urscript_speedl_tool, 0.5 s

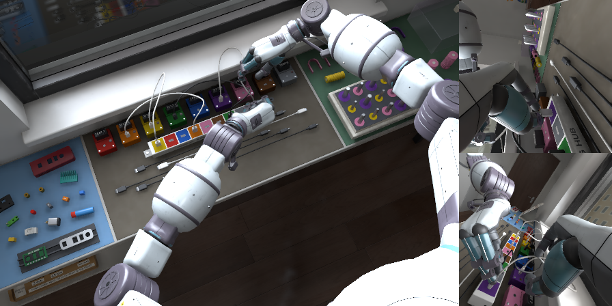R 59 1155 706, -43 88 -18, -81 -47 -34, 24, tips 23 28 150, 23 90 152, 9 54 86. L 69 1228 643, -11 66 75, -95 16 -28, 0, tips 21 -45 153, 24 -74 156, 9 -54 90. Base. Camera 1299, 0 93 37, 100 0 0

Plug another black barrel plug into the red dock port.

speedl(in_tool([-0.001, 0.001, -0.011, 0.20, 0.00, 0.00]), a=5) # right
rq_move(149) # right
set_thumb([-0.001, -0.008, 0.001]) # right
set_index([0.001, 0.008, 0.001]) # right
set_middle([-0.002, 0.003, 0.006]) # right
speedl(in_tool([0.003, -0.001, -0.082, -0.01, -0.01, -0.01]), a=5) # left
rq_move(238) # left
set_thumb([0.000, 0.000, 0.000]) # left
set_index([0.001, 0.006, -0.002]) # left
set_middle([0.000, -0.001, 0.002]) # left
set_base([0.000, 0.000, 0.000])
